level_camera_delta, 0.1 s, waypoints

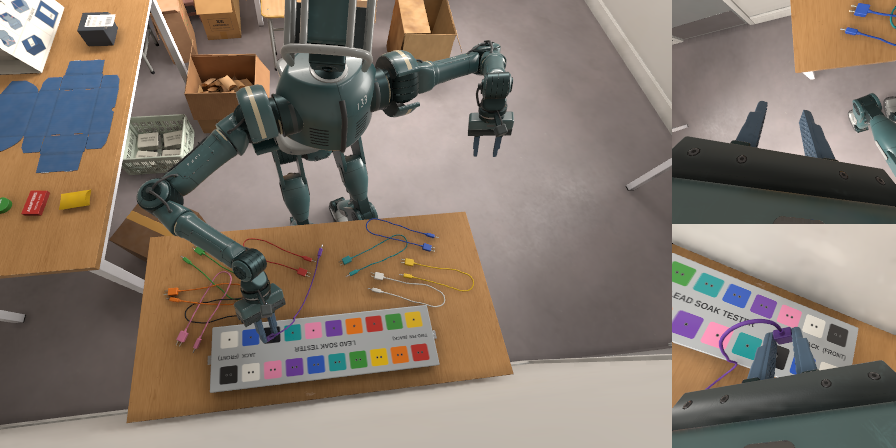R -136 886 83, 16 74 -65, -77 -32 -55, 21. L 481 789 597, 25 93 -28, -93 31 20, 42. Base. Camera 1045, 4 91 41, 100 -4 0

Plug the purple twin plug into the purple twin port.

R530507485499523484479 L500500501 B501500500
